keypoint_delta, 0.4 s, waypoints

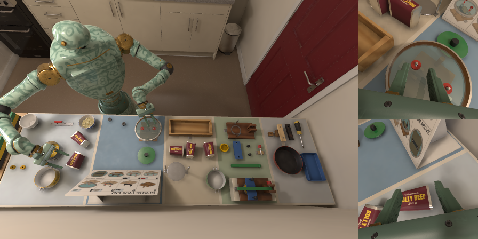R -597 998 190, 68 71 -20, -27 -1 -96, 60. L -130 1047 450, 36 66 -66, -88 0 -47, 34. Base. Camera 1139, 5 91 42, 100 -5 0

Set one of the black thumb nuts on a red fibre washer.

R500500500 L441493555462504495494504493
